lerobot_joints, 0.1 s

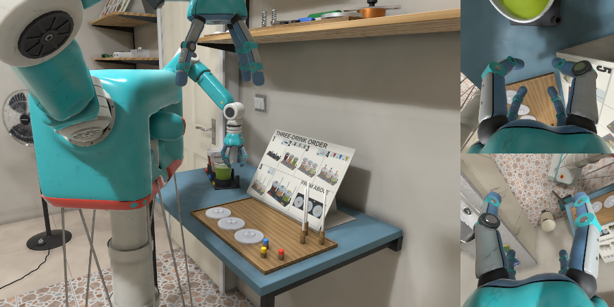R joints 110 92 -64 112 129 -115 -3, 301 -348 527, 0 0 -100, 54 84 0, 126, tips 0 -73 123, 72 0 123, 0 72 123, -72 0 123. L joints 20 113 -57 124 -90 48 89, 250 519 142, 0 1 -100, 42 91 0, 60, tips 0 39 123, 35 0 123, 0 -35 123, -35 0 123. Torso joints 576. Base. Camera 374 -874 549, -10 96 -25, 99 10 0
{"right_j1.pos": 110.2, "right_j2.pos": 92.2, "right_j3.pos": -64.2, "right_j4.pos": 112.4, "right_j5.pos": 128.9, "right_j6.pos": -114.8, "right_j7.pos": -2.7, "right_grip.pos": 100, "right_thumb_x.pos": 0.0, "right_thumb_y.pos": -72.6, "right_thumb_z.pos": 123.2, "right_index_x.pos": 72.4, "right_index_y.pos": 0.0, "right_index_z.pos": 123.3, "right_middle_x.pos": 0.0, "right_middle_y.pos": 72.4, "right_middle_z.pos": 123.3, "right_ring_x.pos": -72.4, "right_ring_y.pos": 0.0, "right_ring_z.pos": 123.3, "left_j1.pos": 19.8, "left_j2.pos": 112.6, "left_j3.pos": -56.8, "left_j4.pos": 123.6, "left_j5.pos": -89.5, "left_j6.pos": 48.2, "left_j7.pos": 89.2, "left_grip.pos": 48, "left_thumb_x.pos": 0.0, "left_thumb_y.pos": 38.6, "left_thumb_z.pos": 123.3, "left_index_x.pos": 35.4, "left_index_y.pos": 0.0, "left_index_z.pos": 123.2, "left_middle_x.pos": 0.0, "left_middle_y.pos": -34.9, "left_middle_z.pos": 123.1, "left_ring_x.pos": -35.2, "left_ring_y.pos": 0.0, "left_ring_z.pos": 123.3, "t1.pos": 576.2, "forward.pos": 0.0, "left.pos": 0.0, "turn_left.pos": 0.0}

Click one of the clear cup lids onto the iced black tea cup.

{"right_j1.pos": 110.2, "right_j2.pos": 92.2, "right_j3.pos": -64.2, "right_j4.pos": 112.4, "right_j5.pos": 128.9, "right_j6.pos": -114.8, "right_j7.pos": -2.8, "right_grip.pos": 100, "right_thumb_x.pos": 0.0, "right_thumb_y.pos": -72.5, "right_thumb_z.pos": 123.2, "right_index_x.pos": 72.3, "right_index_y.pos": 0.0, "right_index_z.pos": 123.3, "right_middle_x.pos": 0.0, "right_middle_y.pos": 72.3, "right_middle_z.pos": 123.3, "right_ring_x.pos": -72.3, "right_ring_y.pos": 0.0, "right_ring_z.pos": 123.3, "left_j1.pos": 22.2, "left_j2.pos": 103.3, "left_j3.pos": -53.4, "left_j4.pos": 127.1, "left_j5.pos": -98.3, "left_j6.pos": 57.2, "left_j7.pos": 102.3, "left_grip.pos": 34, "left_thumb_x.pos": 0.0, "left_thumb_y.pos": 32.8, "left_thumb_z.pos": 122.3, "left_index_x.pos": 26.9, "left_index_y.pos": 0.0, "left_index_z.pos": 121.2, "left_middle_x.pos": 0.0, "left_middle_y.pos": -26.9, "left_middle_z.pos": 121.1, "left_ring_x.pos": -26.8, "left_ring_y.pos": 0.0, "left_ring_z.pos": 121.3, "t1.pos": 576.2, "forward.pos": -0.1, "left.pos": 0.1, "turn_left.pos": 0.0}
